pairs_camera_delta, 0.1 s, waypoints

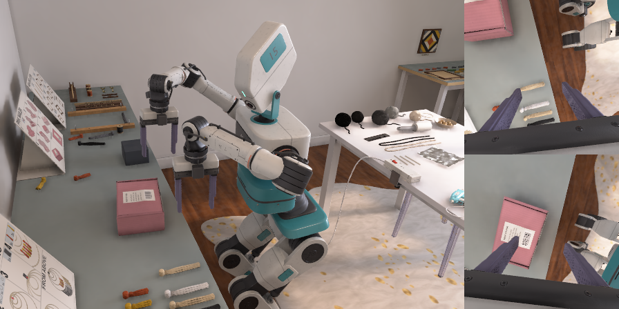R -271 -11 1473, -9 89 44, 90 -11 41, 98. L -113 158 1224, -4 89 46, 96 -8 26, 88. Base. Camera 907, 4 -89 -46

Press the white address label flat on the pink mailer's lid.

done
